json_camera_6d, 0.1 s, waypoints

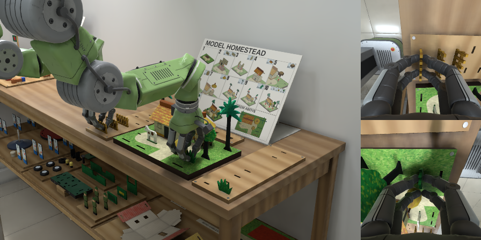R 15 90 1184, -1 82 57, -71 39 -58, 5, tips 19 -10 146, 18 11 146, -18 8 146, -18 -7 145. L -263 11 1397, 5 91 40, 72 -31 62, 1, tips 18 8 147, 18 -9 147, -18 -9 147, -18 8 148. Base. Camera 535, 0 -93 -35
{"right": {"position": [0.015, 0.090, 1.184], "rotation": [0.700, 0.410, -0.585, -0.714, 0.390, -0.581], "gripper": 0.005, "thumb": [0.019, -0.010, 0.146], "index": [0.018, 0.011, 0.146], "middle": [-0.018, 0.008, 0.146], "ring": [-0.018, -0.007, 0.145]}, "left": {"position": [-0.263, 0.011, 1.397], "rotation": [-0.689, -0.259, 0.677, 0.723, -0.310, 0.618], "gripper": 0.001, "thumb": [0.018, 0.008, 0.147], "index": [0.018, -0.009, 0.147], "middle": [-0.018, -0.009, 0.147], "ring": [-0.018, 0.008, 0.148]}, "base": [0.000, 0.000, 0.000]}

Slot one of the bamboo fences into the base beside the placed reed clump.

{"right": {"position": [0.015, 0.076, 1.176], "rotation": [0.700, 0.411, -0.584, -0.714, 0.390, -0.581], "gripper": 0.013, "thumb": [0.019, -0.015, 0.146], "index": [0.018, 0.014, 0.147], "middle": [-0.018, 0.014, 0.146], "ring": [-0.018, -0.014, 0.147]}, "left": {"position": [-0.242, -0.003, 1.375], "rotation": [-0.689, -0.260, 0.677, 0.723, -0.311, 0.617], "gripper": 0.001, "thumb": [0.019, -0.017, 0.131], "index": [0.018, 0.027, 0.122], "middle": [-0.018, 0.027, 0.121], "ring": [-0.018, -0.028, 0.121]}, "base": [0.000, 0.000, 0.000]}
